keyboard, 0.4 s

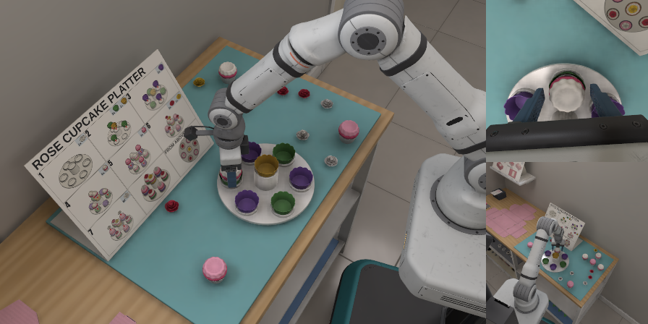R -42 1028 747, 0 100 0, -9 0 100, 71. Camera 1096, -1 80 60, 100 1 0

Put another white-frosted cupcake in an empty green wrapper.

> d4 r31 w15
